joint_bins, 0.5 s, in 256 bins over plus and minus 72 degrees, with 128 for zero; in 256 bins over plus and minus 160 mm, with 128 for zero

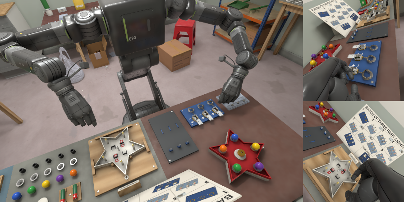R joints 78 88 -77 126 75 -54 23, 397 -328 952, 0 0 -100, 94 34 0, 17, tips 15 24 124, 15 69 125, 7 43 74, -10 40 66, -21 39 60. L joints 44 67 -58 98 106 -46 -39, 436 274 814, -7 -20 -98, -63 77 -11, 4, tips 18 -33 106, 18 -61 108, 6 -43 74, -10 -40 66, -21 -39 59. Torso joints 280. Base. Camera 817 -205 1420, -65 20 -74, 37 93 -8

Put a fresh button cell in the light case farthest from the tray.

128 128 128 128 128 128 128 44 128 128 128 128 128 128 128 128 128 128 128 128 128 128 128 130 126 130 116 139 103 83 11 128 128 128 128 128 128 128 128 128 128 128 128 128 128 128 128 128 128 128
